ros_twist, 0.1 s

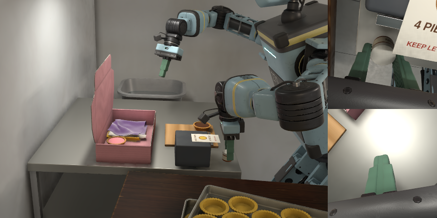R 546 -186 174, 25 34 -91, 82 -57 1, 0. L 314 263 39, -9 0 -100, 0 -100 0, 33. Base. Camera 509 1333 580, 2 -94 -35, -100 -3 3

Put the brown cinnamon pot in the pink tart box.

right_twist: {linear: {x: 0.000, y: 0.000, z: 0.000}, angular: {x: 0.00, y: 0.00, z: 0.00}}
right_gripper: {position: 0.000}
left_twist: {linear: {x: -0.004, y: -0.003, z: 0.059}, angular: {x: 0.00, y: 0.00, z: 0.00}}
left_gripper: {position: 0.031}
cmd_vel: {linear: {x: 0.000, y: 0.000}, angular: {z: 0.00}}
